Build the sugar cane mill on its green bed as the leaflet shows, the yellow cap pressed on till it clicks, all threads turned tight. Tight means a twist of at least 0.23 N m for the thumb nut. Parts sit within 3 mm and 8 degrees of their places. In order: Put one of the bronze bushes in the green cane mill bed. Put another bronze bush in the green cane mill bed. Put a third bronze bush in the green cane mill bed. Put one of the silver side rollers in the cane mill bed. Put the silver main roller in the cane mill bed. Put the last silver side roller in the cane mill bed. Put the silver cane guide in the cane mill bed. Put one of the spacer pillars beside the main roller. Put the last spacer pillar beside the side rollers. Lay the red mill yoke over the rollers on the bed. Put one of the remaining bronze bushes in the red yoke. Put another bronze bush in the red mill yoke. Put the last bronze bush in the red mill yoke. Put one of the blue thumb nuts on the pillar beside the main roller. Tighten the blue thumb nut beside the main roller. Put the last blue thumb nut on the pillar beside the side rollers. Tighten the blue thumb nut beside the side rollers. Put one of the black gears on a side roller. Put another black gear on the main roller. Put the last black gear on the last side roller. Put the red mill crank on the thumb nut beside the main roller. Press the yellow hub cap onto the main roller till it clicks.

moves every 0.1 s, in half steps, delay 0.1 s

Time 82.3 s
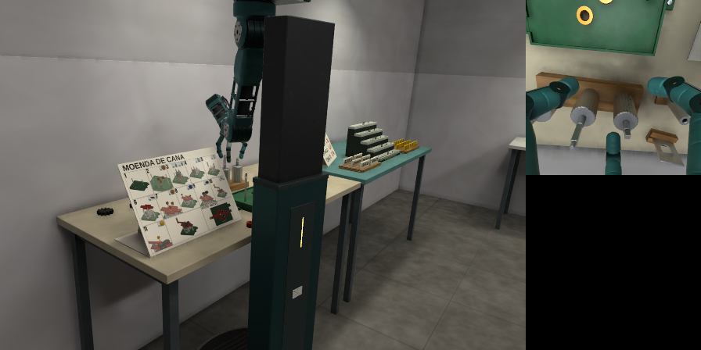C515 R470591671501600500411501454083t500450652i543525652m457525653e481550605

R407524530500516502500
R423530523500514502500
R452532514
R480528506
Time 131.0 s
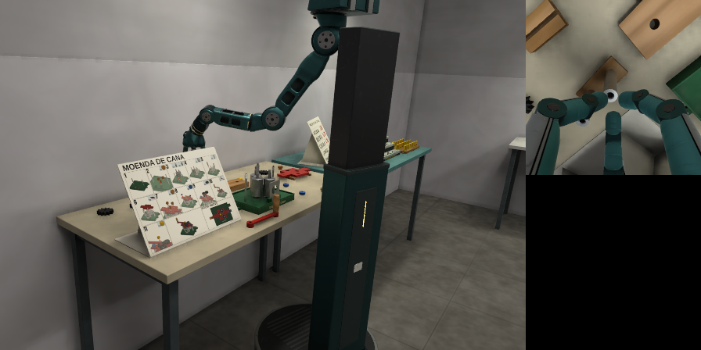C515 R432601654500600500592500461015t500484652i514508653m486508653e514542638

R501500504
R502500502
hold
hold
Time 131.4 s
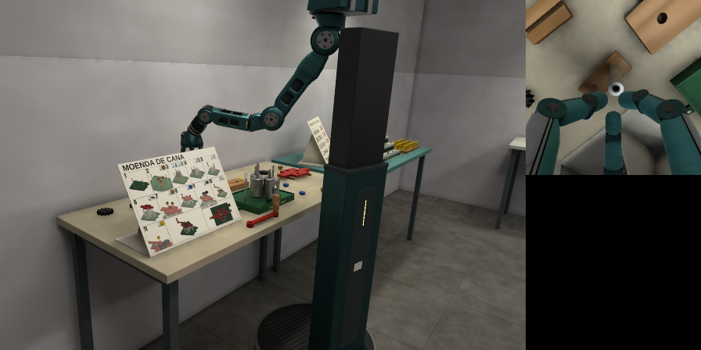C515 R431601652500600500593500463015t500484652i514508653m486508653e513542637

hold
R500504500t500497501i503502500m497501500
R502508500t500491501i508505500m493504500
R502510500t500490500i509505500m492505500
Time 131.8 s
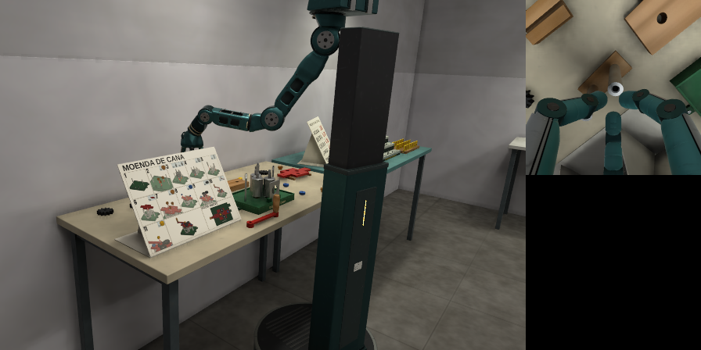C515 R432601652500600500593500463019t500482653i515509653m484509653e513542637

R502510502
R502510502
R502514500
R502534500500502500500
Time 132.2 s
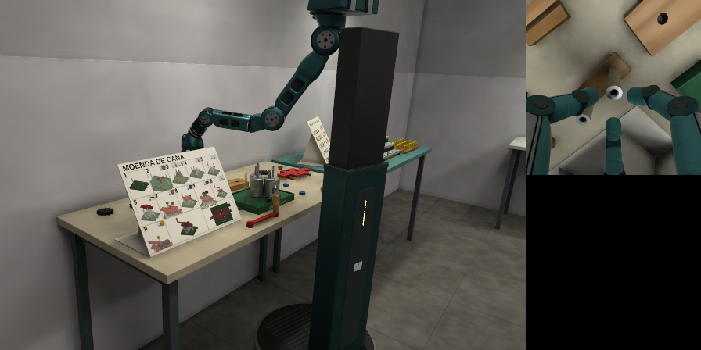C515 R432603653500600500593500463036t500473652i523513653m477513653e513542637

R502554500
R502554500
R500542500
R500528500
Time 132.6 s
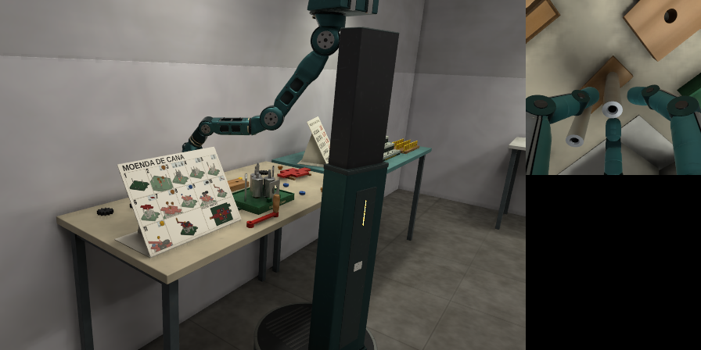C515 R432613653501600500592499462036t500473652i523513653m477513653e513542637

R500518500
R500510500
hold
hold
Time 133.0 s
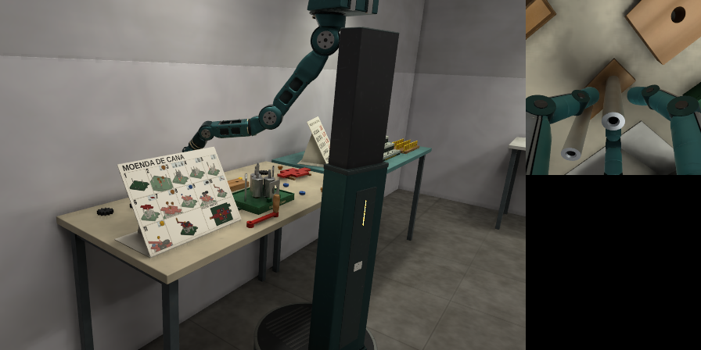C515 R432617653500600500592500462036t500473652i523513653m477513653e511541638

hold
Rt500505500i495497500m506497500
R502498502500498500500t500511500i490494500m511494500
Rt500512500i490494499
Rt500504498i493496497m507496497
Rt500512493i484491490m517490489
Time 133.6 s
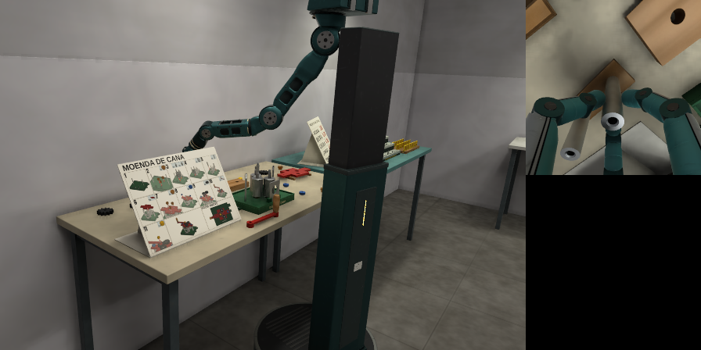C515 R432617653500600500593500463021t500481653i517510653m484509653e512541638

Rt500519489i476486484m525485482
R498498500t500520489i475486483m526485482
Rt500520489i475486483m526485481
hold
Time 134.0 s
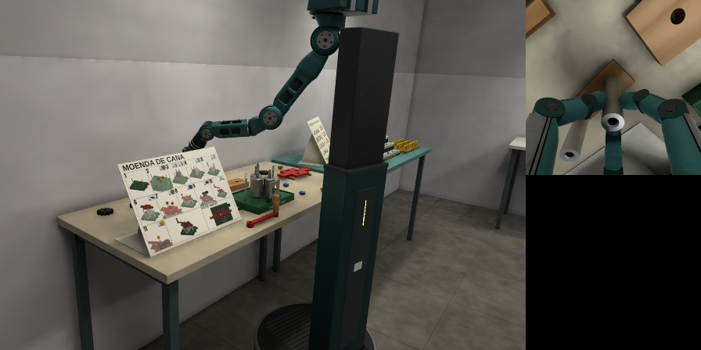C515 R432617653500600500593500463015t500483651i513508651m486508652e512541638

Rt500520489
R500490500
R500480500
R502464500500502500500
R504448501500504500500
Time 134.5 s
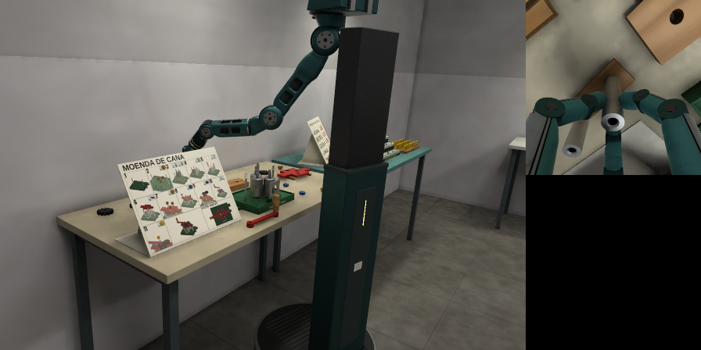C515 R432615653500600500593500463015t500484651i513508651m487508652e512542638

R513428506500510500500t500523487i472483479m529483478
R528418514500518500500t500526484i469482475m532481474
R545420525500526500500t500528482i467481472m534480470
R558430533500530498500m534480470
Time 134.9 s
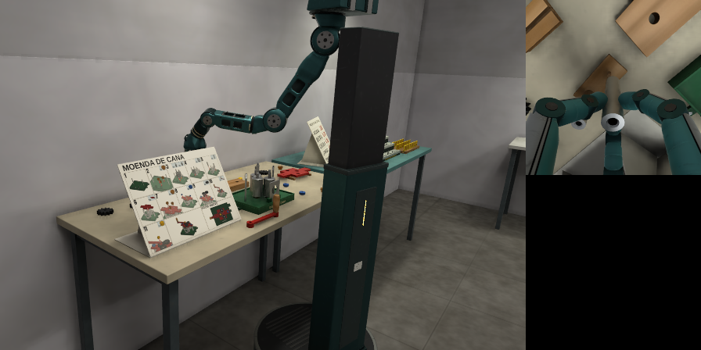C515 R435601654500600500590500456014t500484651i513508651m487508652e517544637

R567438538500532498500
R571444540500532498500m534480471
R576450535500534498500
R581454528500532498500
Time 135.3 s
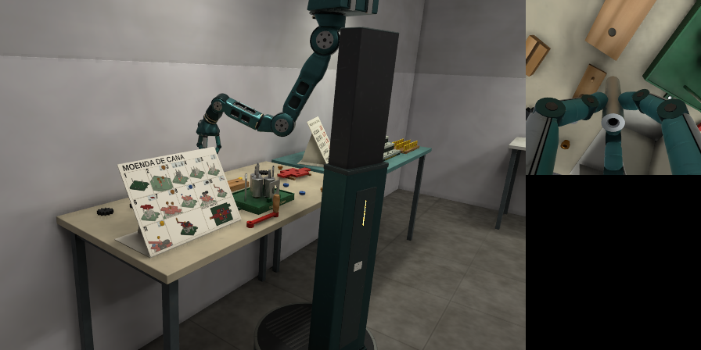C515 R448588661499600500578500437014t500484651i513508651m487508651e525548638

R585458512500528498500
R588462492500524498500
R583470469500518498500
R578480451500512498500
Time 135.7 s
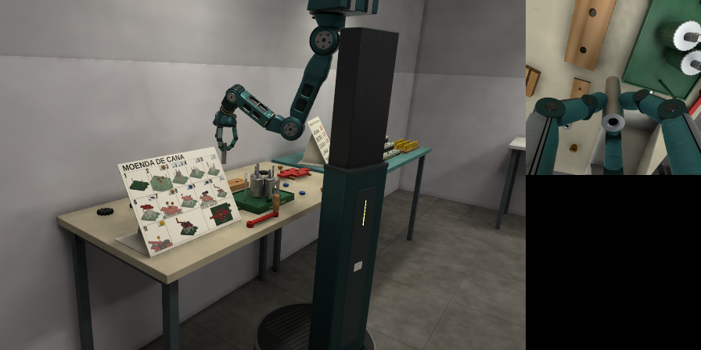C515 R464579665499600500565500424014t500484651i513508651m487508651e534552637

R570488435
R563494426
R555500427500498498500
R550506436500496498500
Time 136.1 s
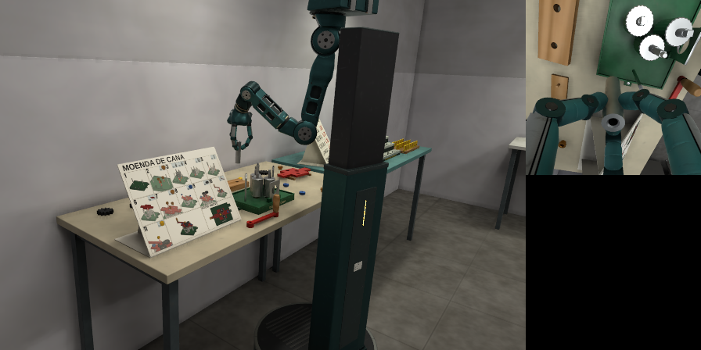C515 R481575652499600500559501419014t500484651i513508651m487508651e547554632

R535512454498496498500
R520514475
R507510491498498500500
hold
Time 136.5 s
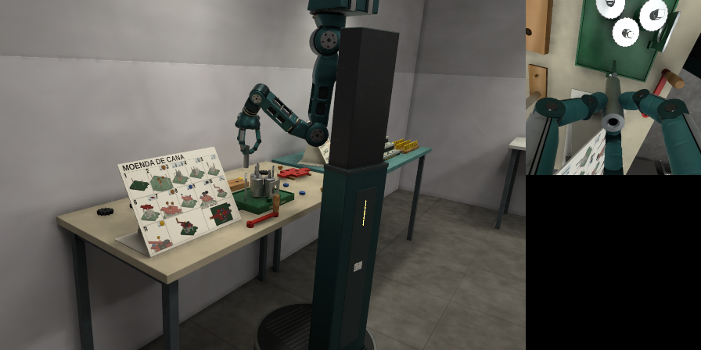C515 R489577641500600500561500421014t500484651i513508651m487508651e555555631

R500500500m534479471
Rm534479471
Rm534479471
Rm534479471
R500504500m534479471
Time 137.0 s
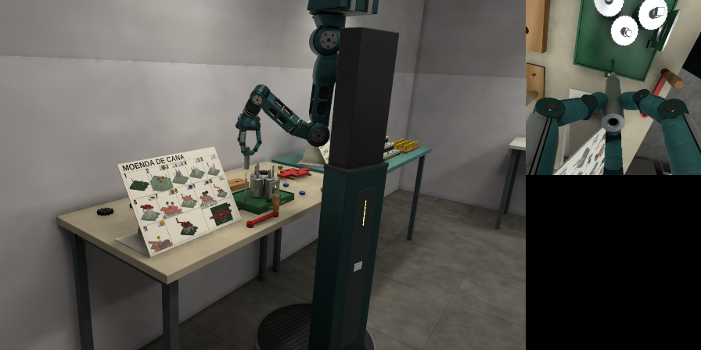C515 R489578641500600500561500421014t500484651i513508651m487508652e556555631

R498514500500500498500i467480473m533479471
R498524498i467480473m533479471
R500526498i467480473m533479471
R502528500i467480473m533479471
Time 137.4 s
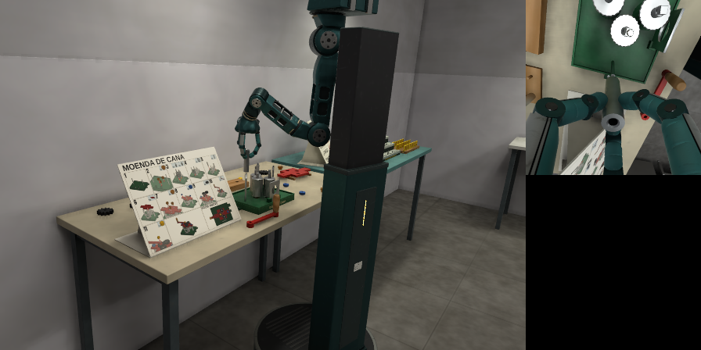C515 R489582641501600500561499421014t500484651i513508651m487508651e557555631

R500528500i467480473m533479471
R500536500i467480473m533479471
R500548500i467480473m533479471
R500562500i467480473m533479471
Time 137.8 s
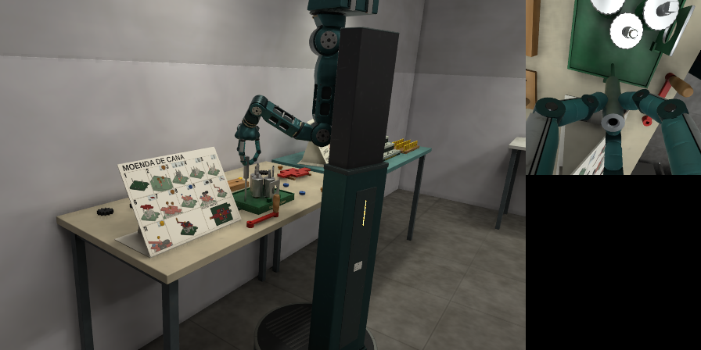C515 R489588641501600500561499421014t500484651i513508651m487508651e560555632

R500568500i467480473m533479471
R502570500i467480473m533479471
R502566500i467480473m533479471
R502558500i467480473m533479471
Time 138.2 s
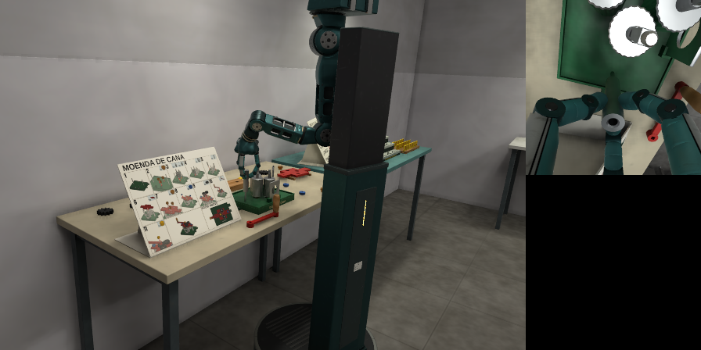C515 R489604641501600500561499421014t500484651i513508651m487508651e564555632

R500544500i467480473m533479471
R500528500i467480473m533478471
R500518500i467480473m533478471
R502510500i467480473m533478471
